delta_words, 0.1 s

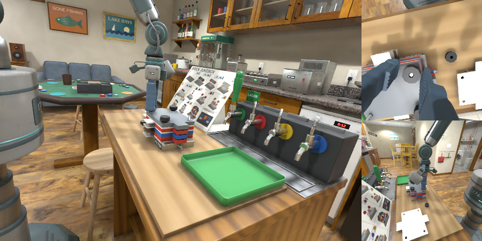R -90 177 701, 0 100 0, -2 0 100, 41. Camera 295, 3 30 95, 99 -10 0

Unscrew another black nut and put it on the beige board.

R right 10 near 2 cw 30
